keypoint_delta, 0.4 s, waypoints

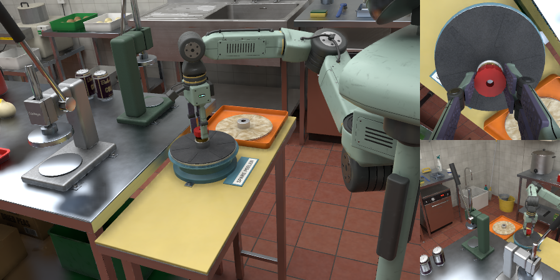R -80 544 1071, 0 100 0, -38 0 92, 40. Camera 670, -5 48 88, 100 10 0

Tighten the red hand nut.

R500502499509501488493501513
